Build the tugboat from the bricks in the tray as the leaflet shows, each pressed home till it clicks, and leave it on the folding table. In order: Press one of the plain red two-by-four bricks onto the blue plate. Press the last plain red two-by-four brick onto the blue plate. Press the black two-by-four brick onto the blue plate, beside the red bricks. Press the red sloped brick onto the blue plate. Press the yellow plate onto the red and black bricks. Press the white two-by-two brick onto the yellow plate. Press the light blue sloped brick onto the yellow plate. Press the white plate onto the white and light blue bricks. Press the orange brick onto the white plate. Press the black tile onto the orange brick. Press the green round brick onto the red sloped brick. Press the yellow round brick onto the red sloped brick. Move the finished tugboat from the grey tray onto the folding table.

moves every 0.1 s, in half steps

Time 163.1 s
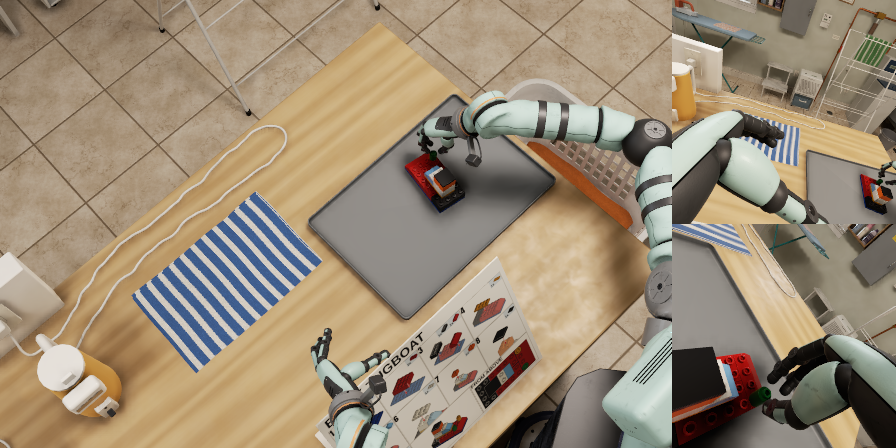C567 R526909462496600498410497543016t512525604i522554605m504554605e621868437 L486836338543553573590481460081t513510603i518411604m503410605e508841232

R545472537523486516500i498504500m501503500
R561484555521480509500
R569494569513476495500
R564504569497478486500
R552512558485482481500
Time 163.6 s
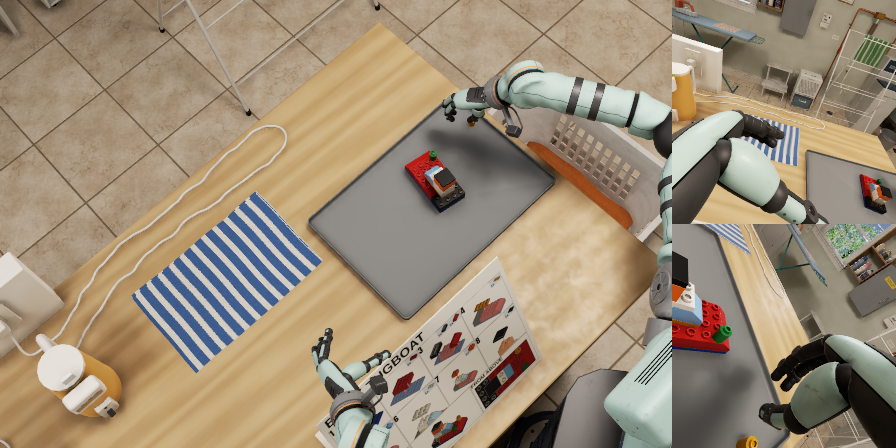C567 R541906478492599508404491525023t512521604i521558605m505557605e632863437 L486836338543553573590481460081t513510603i518411604m503410605e508841232

R533522535484486485500
R519526515491492492500
R510516504
R504502498500500497500
hold
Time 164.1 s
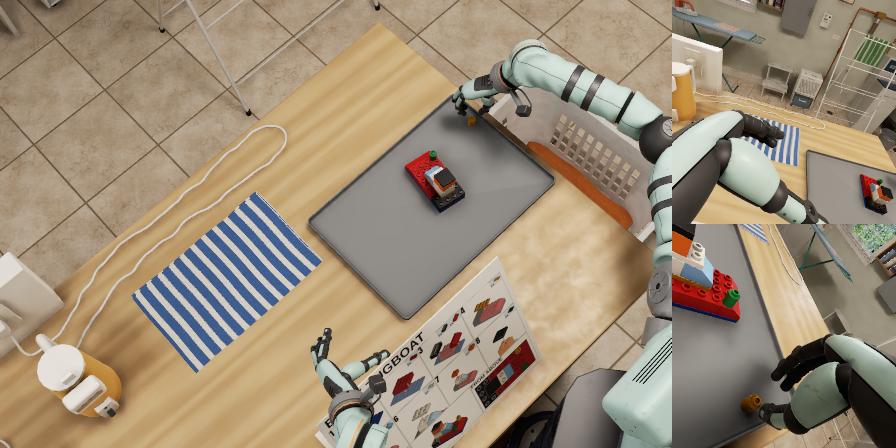C567 R546911484500600500402500518023t512521604i521558605m505557605e628868437 L486836338543553573590481461081t513510603i518411604m503410605e508841231

hold
R500512497
R500526497
R503528497
R503524497
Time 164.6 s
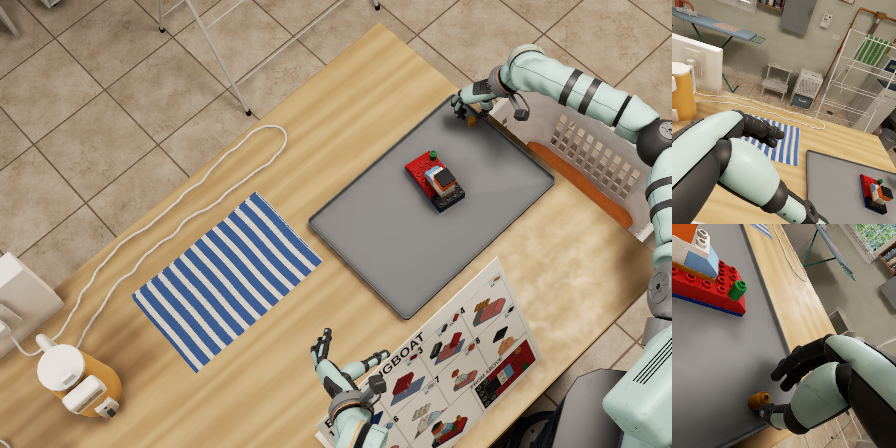C567 R546916484500600500402500518023t512521604i521558605m505557605e627870437 L486836338543553573590481461081t513510603i518411604m503410605e508841232

R503520497
R501514496
R501506496
hold
hold
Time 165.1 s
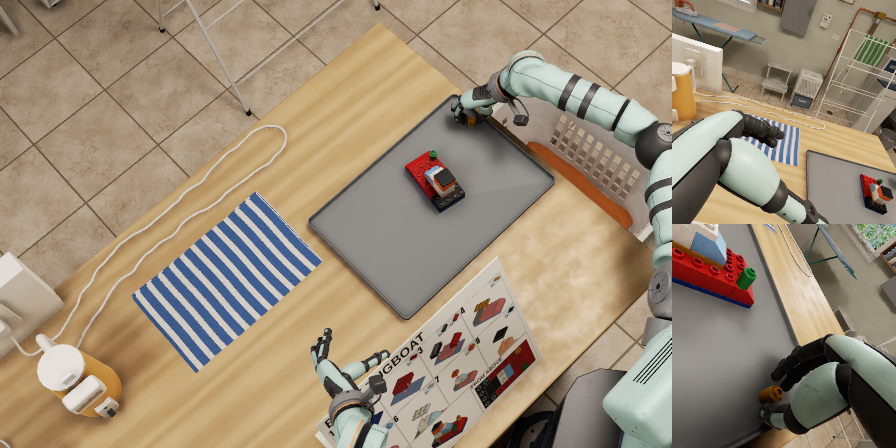C567 R546920484500600500402500518023t512521604i521558605m505557605e627872436 L486836338543553573590481461081t513510603i518411604m503410605e508841232

Rt500502500i499499500m500498500
Rt500504500i499497500m500496500
Rm500496500
Rt500504500i500497500m500496500
Rt500503500i500497500m500496500
Rt500503500i500497500m500496500
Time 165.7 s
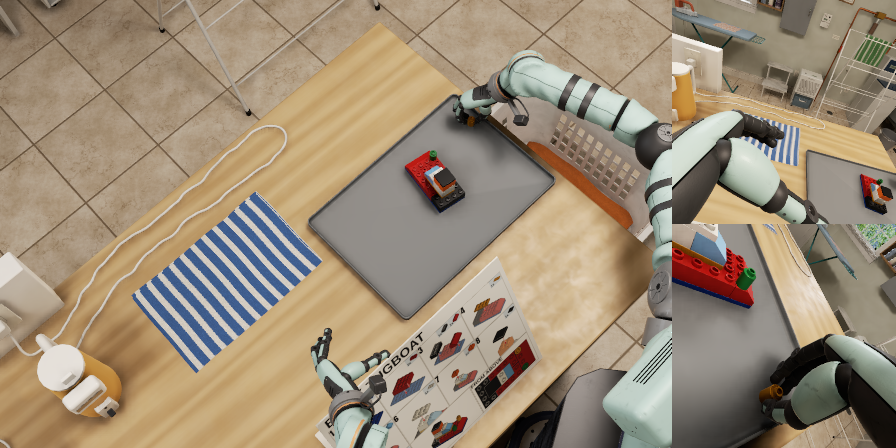C567 R546920484500600500402500518013t513526604i520554605m505552605e627872436 L486836338543553573590481461081t513510603i518411604m503410605e508841232

Rt500503500i500497500m500496500
Rt500503500i500497500m500495500
Rt500499500i500496500m501500500
Ri500498500
Rt501508498m500497498
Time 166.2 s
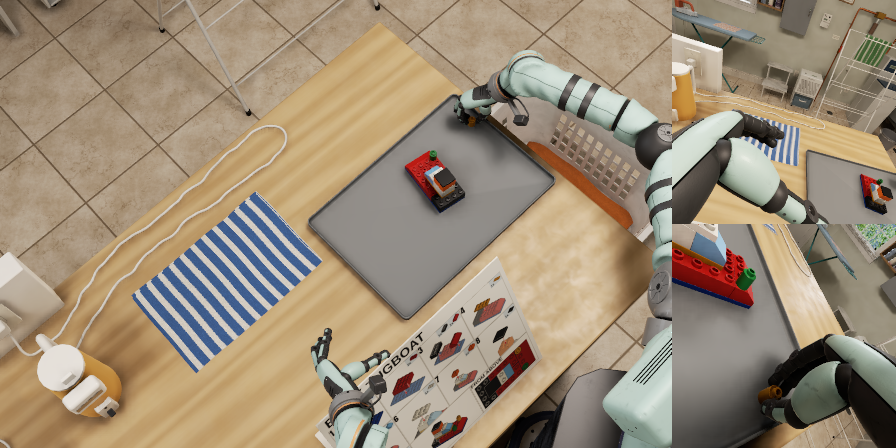C567 R546920484500600500402500518012t513526605i520550605m506550605e627872436 L486836338543553573590481461081t513510603i518411604m503410605e508841232

Rt502516495i499496498m499493497
hold
Ri499494498m500493497
Rt501512496i499493498
Rt500512496
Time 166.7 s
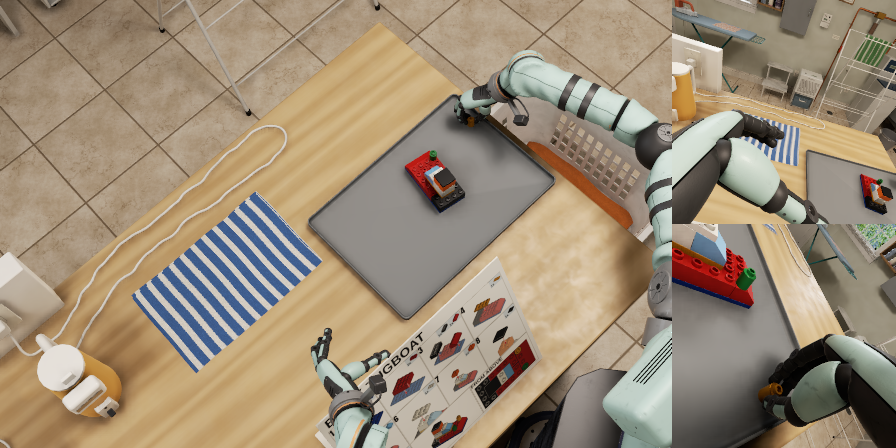C567 R546920484500600500402500518008t514529604i520551605m506549605e627872436 L486836338543553573590481460081t513510603i518411604m503410605e508841232

hold
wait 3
R501496496
hold
hold
R500474497
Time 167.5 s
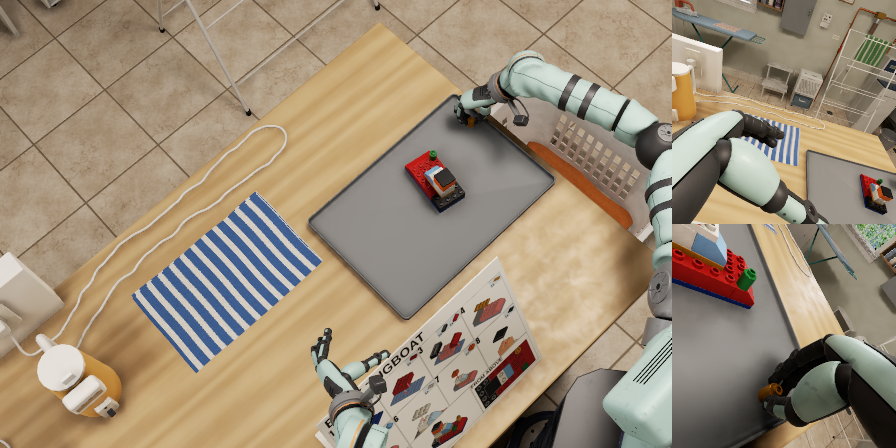C567 R546920483500600500402500518008t513529604i520551605m506549605e627872436 L486836338543553573590481461081t513510603i518411604m503410605e508841232

R498454496501500501500
R488450483510498507500
R477452469519494512500
R464458454523492516500
R452464446524490518500t500514495i498492497m499492497
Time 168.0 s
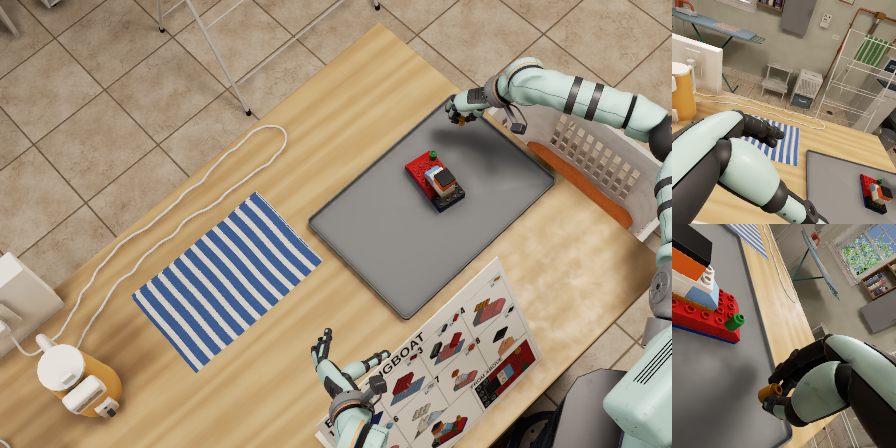C567 R539908476490598515402488513008t513529604i520551605m506549605e632866437 L486836338543553573590481460081t513510603i518411604m503410605e508841232

R442468439516486515500t500515495
R434472433504484507500t501517494i498491497m499491496
R429476432496484499500t501518493
R431482436489486492500
R442492447480488483500i499490496
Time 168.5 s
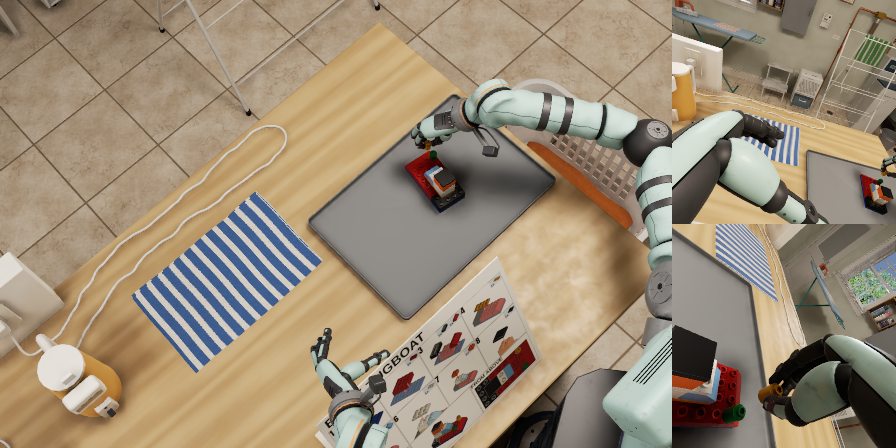C567 R520902460489599511401489500007t513530604i520551605m505548605e621869437 L486836338543553573590481461081t513510603i518411604m503410605e508841232

R455502460477490478500
R470516471484494482500
R483530481493496490500
R496532490496498496500t500511496i498494498m500494497
R501524496
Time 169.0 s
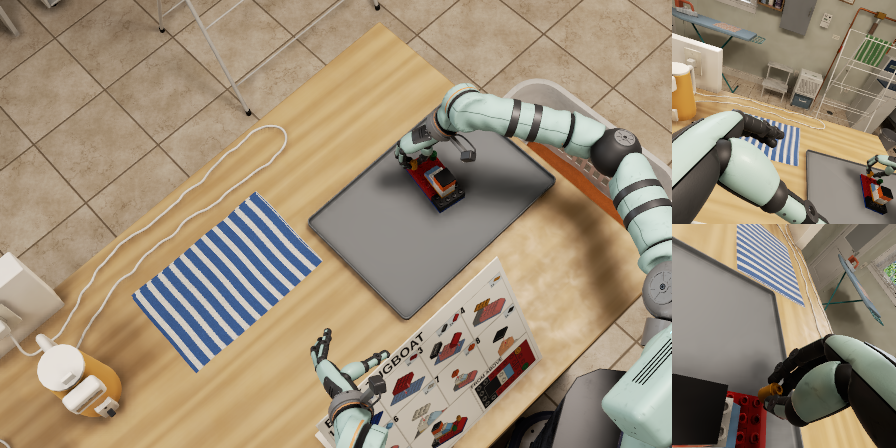C567 R514909454500600499400500496007t512530604i521551605m505548605e607873435 L486836338543553573590481461081t513510603i518411604m503410605e508841232

R501512499t501511496i498493498
hold
hold
R503496497
R503496497501500501500
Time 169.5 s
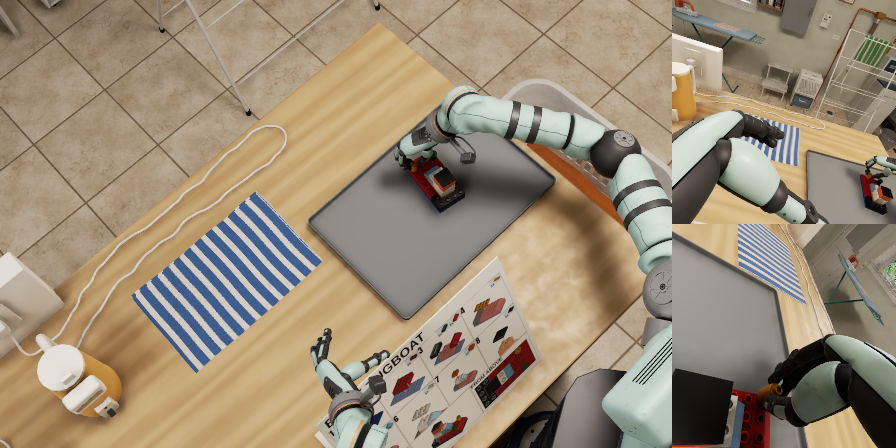C567 R514911454500600500400500496007t513529604i521551605m506548605e607874435 L486836338543553573590481461081t513510603i518411604m503410605e508841232

R506502500507500507500
R507506501512500511500
R504504501507500510500
R503502500
R501502499
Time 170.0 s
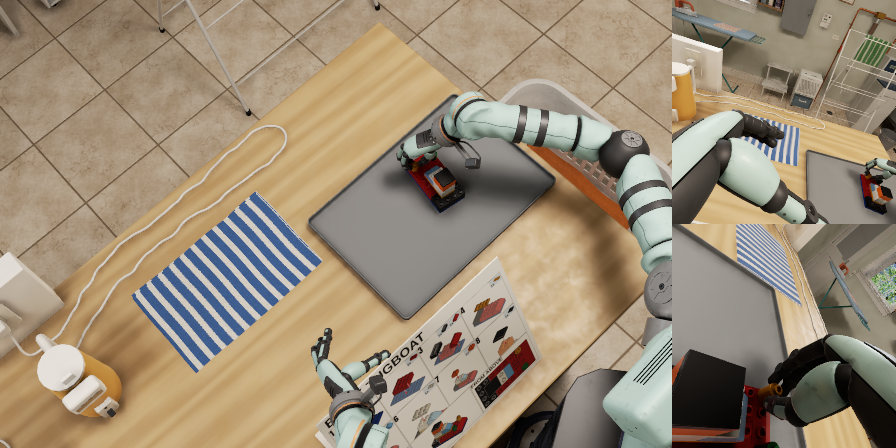C567 R515913455494600505400494496007t513529604i521551605m506548605e611875435 L486836338543553573590481461081t513510603i518411604m503410605e508841232

R500500497
hold
Rt501515495i498492497m499493497
hold
hold
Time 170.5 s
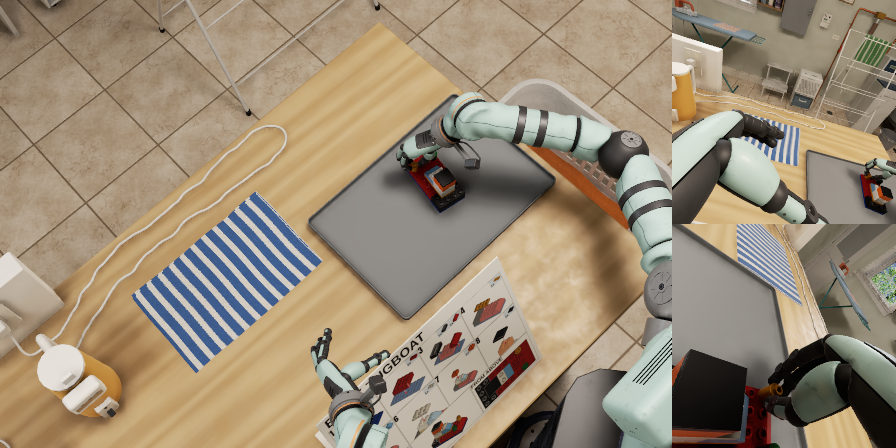C567 R515913455494600505400494496007t512529604i520551605m505548605e611876435 L486836338543553573590481460081t513510603i518411604m503410605e508841232

R501498499i498491497
R501500499499500501500t502516494m500493496
R501504499i498491496
R501506499t502519493i498489496m500491496
R501506499t502521491i497488495m500490495
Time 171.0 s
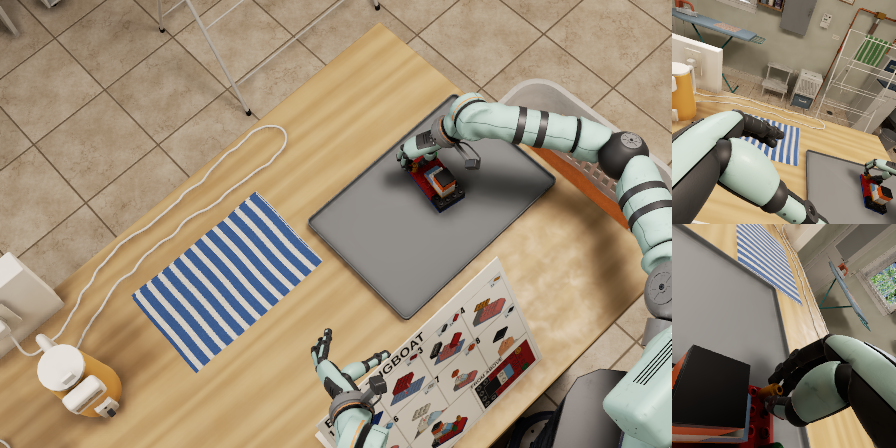C567 R515914455493600504400493496007t513530604i520550605m505548605e611876435 L486836338543553573590481460081t513510603i518411604m503410605e508841232

R503506497t503524490i497487495m499489495
R503508497
R503508497500500500500t503523490
R501508499
hold
hold
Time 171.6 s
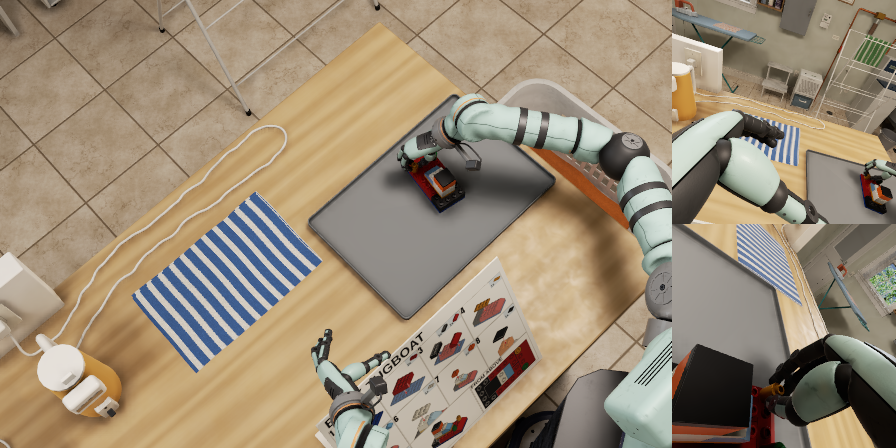C567 R515914454493600504400493496006t512530604i519551605m504547605e611877435 L486836337543553573590481460081t513510603i518411604m503410605e508841232

R501500496t502512496i499493498m500494498
R503494494t500499500i500499500m500500501
R503492497i500501500m500501500
Rt500498500i500501500m500501499
Rt500499500i500502500m500502499
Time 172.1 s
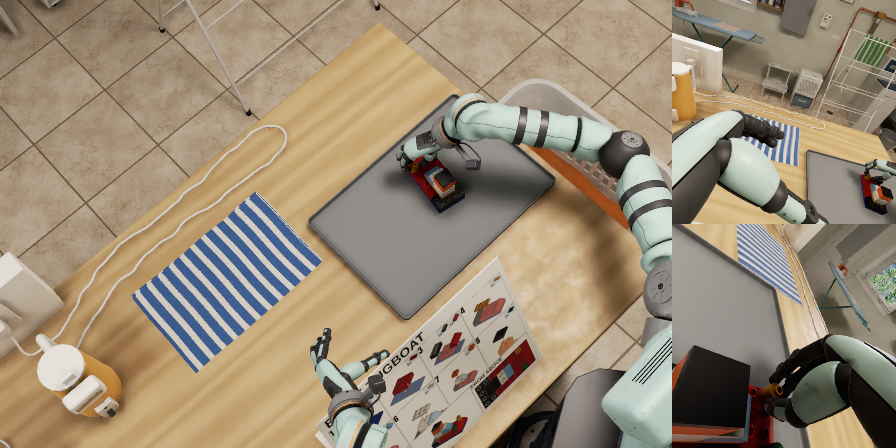C567 R515914454493600504400493496010t512528604i520553605m504549605e611876435 L486836338544553573590481461081t513510603i518411604m503410605e508841232

R501490496t500498500i500502500m500503500
R501472496t500494500i500506500m500508500
R503458497t501495500i500505500m501507500
R503470497i500502500
hold
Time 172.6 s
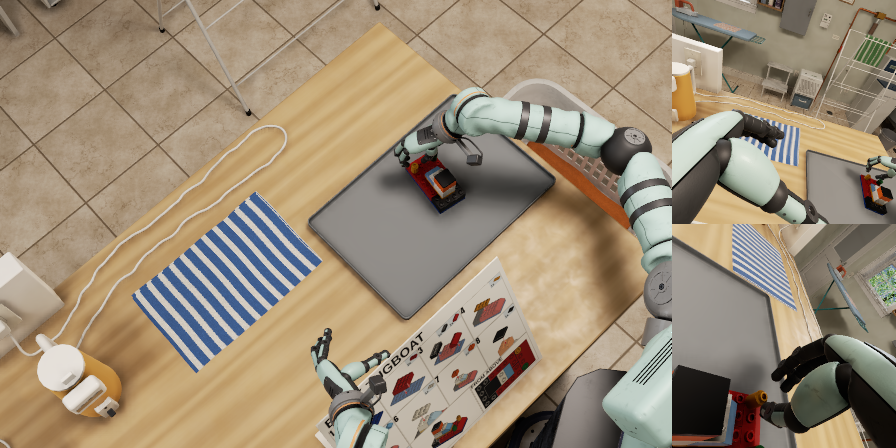C567 R515908454493600504400493496022t512523604i520558605m505557605e611873436 L486836338543553573590481460081t513510603i518411604m503410605e508841232

R501496499
Rm501500500
hold
Rt500496501i500504501m500502500
Rt500486502i500515502m500510502
Rt500475501i499523501m499522502
Rt500472498i498527498m498524501
